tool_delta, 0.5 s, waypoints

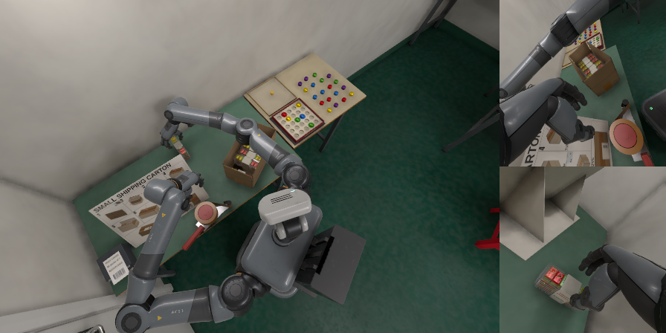R -418 1056 600, 1 100 1, -78 1 -62, 51, tips 17 13 123, 27 80 125, 6 81 125, -13 40 67. L -244 889 283, -4 100 -8, -45 -9 -89, 43, tips 17 -17 123, 26 -77 125, 6 -77 124, -13 -40 67. Base. Camera 1968, -2 92 40, 100 2 0

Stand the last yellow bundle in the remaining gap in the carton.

R503493536499500502502t500499500i500501500m500501500r500500500 L500500500500500500501t500500500i500500500m500500500r500500500 B500500500
